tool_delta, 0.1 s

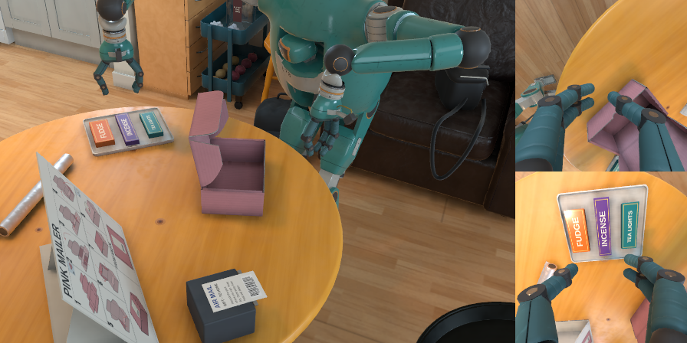R -353 793 1419, 0 100 0, 94 0 35, 66, tips 0 -43 146, 12 41 147, -12 41 147. L 177 809 1172, -15 98 -14, -74 -21 -64, 19, tips 0 18 145, 12 -17 147, -12 -17 147. Base. Camera 970, 2 60 80, 100 -4 0

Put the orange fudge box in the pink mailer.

R501498503500500500501t500500500i500500500m500500500 L500500500500500500499t500500500i500499500m500500500 B500500500
